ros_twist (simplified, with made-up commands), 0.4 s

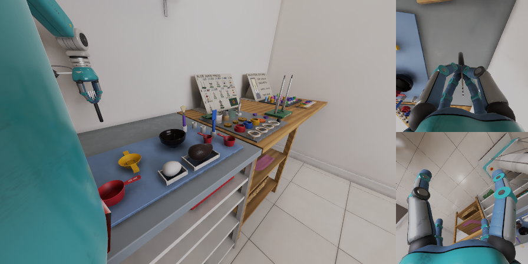R 410 -388 351, 0 0 -100, 1 100 0, 126, tips 0 -73 123, 72 0 123, 0 72 123, -72 0 123. L 162 786 176, 1 0 -100, -79 61 -1, 0, tips 0 6 123, 8 0 122, 0 -7 122, -7 0 123. Base. Head 50 25. Camera 136 70 291, 58 69 -42, 76 -64 0

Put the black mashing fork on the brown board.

right_twist: {linear: {x: 0.000, y: 0.000, z: 0.000}, angular: {x: 0.00, y: 0.00, z: 0.00}}
right_gripper: {position: 0.126}
right_thumb: {thumb_x: 0.000, thumb_y: 0.000, thumb_z: 0.000}
right_index: {index_x: 0.000, index_y: 0.000, index_z: 0.000}
right_middle: {middle_x: 0.000, middle_y: 0.000, middle_z: 0.000}
right_ring: {ring_x: 0.000, ring_y: 0.000, ring_z: 0.000}
left_twist: {linear: {x: -0.282, y: 0.056, z: 0.004}, angular: {x: -0.01, y: 0.01, z: 0.10}}
left_gripper: {position: 0.000}
left_thumb: {thumb_x: 0.000, thumb_y: 0.000, thumb_z: 0.000}
left_index: {index_x: 0.000, index_y: 0.000, index_z: 0.000}
left_middle: {middle_x: 0.000, middle_y: 0.000, middle_z: 0.000}
left_ring: {ring_x: 0.000, ring_y: 0.000, ring_z: 0.000}
cmd_vel: {linear: {x: 0.000, y: 0.000}, angular: {z: 0.000}}
head: {pan: 0.00, tilt: 0.00}
